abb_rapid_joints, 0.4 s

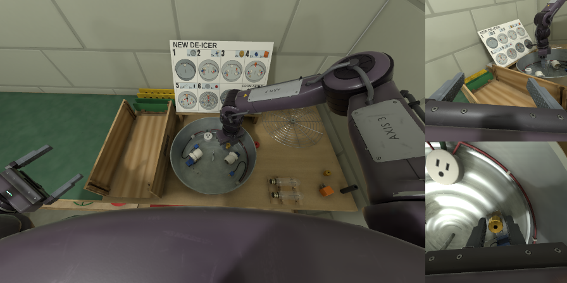R joints 91 9 -129 79 -52 8 -44, 493 -58 29, 0 0 -100, 45 -89 0, 34. L joints 54 122 -126 112 59 53 -120, 284 435 268, 82 -57 -7, -56 -75 -34, 110. Torso joints 848. Base. Camera 122 5 684, 51 1 -86, 3 -100 0
T_ROB_R: MoveAbsJ [91.4,9.1,-128.8,79.1,-52.1,7.9,-44.2], vmax, fine, tool0;
T_ROB_R: g_MoveTo 33.8;
T_ROB_L: MoveAbsJ [53.8,121.6,-126.1,111.9,59.4,52.9,-119.7], vmax, fine, tool0;
T_ROB_L: g_MoveTo 110.0;
Set_torso [848.4];
Set_base [0.0,0.0,0.0];

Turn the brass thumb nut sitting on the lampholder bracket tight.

T_ROB_R: MoveAbsJ [91.6,9.1,-129.1,79.2,-51.6,8.2,-94.1], vmax, fine, tool0;
T_ROB_L: MoveAbsJ [53.4,121.4,-126.0,111.8,59.9,52.8,-119.5], vmax, fine, tool0;
Set_base [-0.1,-0.1,0.0];
